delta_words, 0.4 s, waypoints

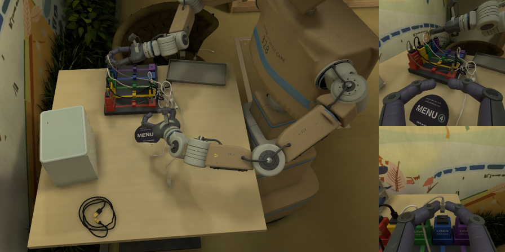R -297 984 999, -97 24 -7, -6 5 100, 4, tips 0 -9 145, 0 11 145. L -114 1010 766, -45 31 84, 88 -1 48, 18, tips 0 18 130, 0 -17 130. Base. Camera 1124, 1 82 57, 100 -1 0

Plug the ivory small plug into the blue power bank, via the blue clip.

R down 2 tipaway 0 close 4t500536474i500451458 L right 0 close 1t500500500i500499500 B500500500
